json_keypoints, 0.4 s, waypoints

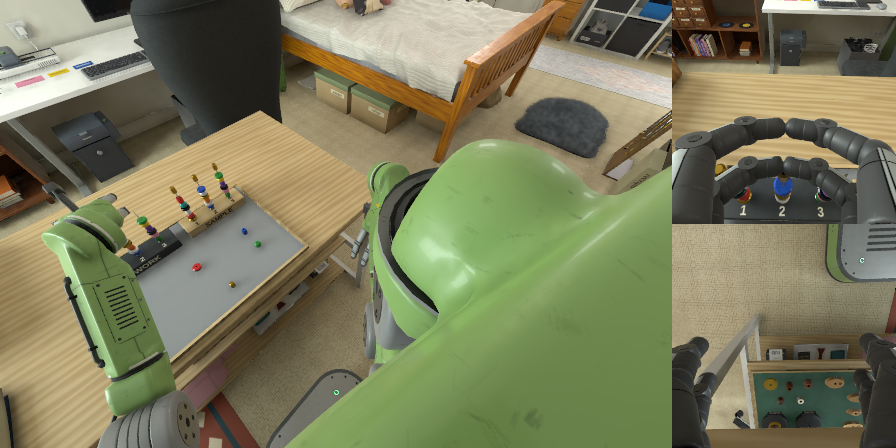R 286 -449 -5, 0 0 -100, 1 100 0, 126, tips 18 -74 147, 18 74 147, -18 74 147, -18 -74 147. L 731 32 195, 86 -1 -50, -1 -100 0, 0, tips 18 8 131, 18 -7 131, -18 -7 131, -18 7 131. Base. Camera 82 -56 669, 40 -44 -81, -74 -68 0
{"right": {"points": [286.4, -449.7, 115.1, 285.5, -522.5, -5.0, 286.8, -376.4, -4.8], "thumb": [18.4, -73.8, 146.7], "index": [18.4, 73.7, 146.7], "middle": [-18.4, 73.7, 146.7], "ring": [-18.4, -73.7, 146.7]}, "left": {"points": [627.2, 32.7, 255.8, 730.8, 21.5, 195.4, 731.0, 41.5, 195.4], "thumb": [18.4, 7.7, 130.5], "index": [18.4, -6.6, 130.6], "middle": [-18.4, -7.1, 130.8], "ring": [-18.4, 6.9, 130.9]}, "base": [0.0, 0.0, 0.000]}

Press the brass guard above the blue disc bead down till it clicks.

{"right": {"points": [286.5, -449.6, 115.1, 285.6, -522.4, -5.0, 286.9, -376.3, -4.7]}, "left": {"points": [627.6, 32.5, 253.0, 731.1, 21.3, 192.6, 731.4, 41.3, 192.6], "thumb": [18.4, 5.0, 128.9], "index": [18.4, -2.3, 128.2], "middle": [-18.4, -1.6, 128.4], "ring": [-18.4, 1.6, 128.4]}, "base": [-0.1, 0.1, 0.000]}
